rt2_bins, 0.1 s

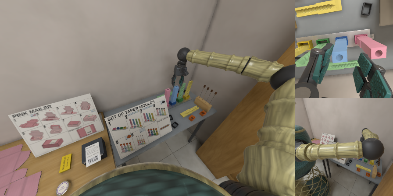R 781 -358 265, 1 0 -100, 8 100 0, 51. Base. Camera 133 -13 722, 73 -11 -67, -15 -99 0

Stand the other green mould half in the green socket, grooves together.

0 134 133 134 128 128 100 138 128 128 128
